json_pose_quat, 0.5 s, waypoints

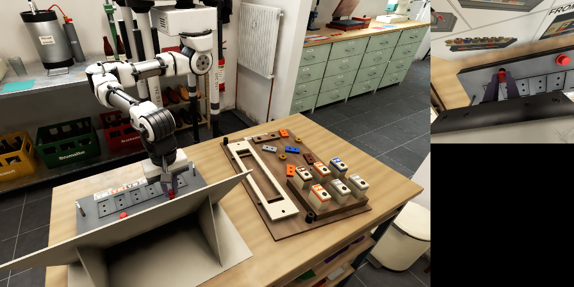R 639 -303 77, 0 1 -100, -6 -100 -1, 16. Base. Camera 1094 -418 579, -69 41 -60, 51 86 -1
{"arm": {"position": [0.639, -0.303, 0.077], "rotation": [0.003, -1.000, 0.028, 0.000], "gripper": 0.016}, "base": [0.000, 0.000, 0.000]}

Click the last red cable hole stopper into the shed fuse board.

{"arm": {"position": [0.639, -0.304, 0.067], "rotation": [0.001, -1.000, 0.030, 0.003], "gripper": 0.000}}
